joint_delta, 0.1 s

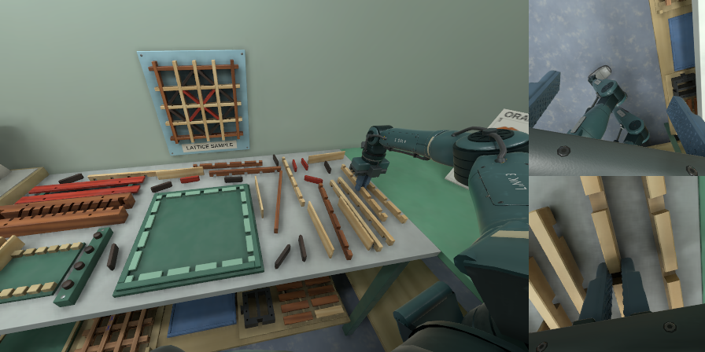R joints 92 62 -117 48 -71 71 0, 479 -601 23, 1 0 -100, -30 -95 0, 11. L joints 93 94 -87 128 -86 95 81, 309 387 147, 0 0 -100, 72 -69 0, 110. Torso joints 400. Base. Head -24 36. Camera 109 -36 494, 73 -33 -59, -41 -91 0

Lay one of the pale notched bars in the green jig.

R552511478523492526512489 L497501497500497495499500 T503
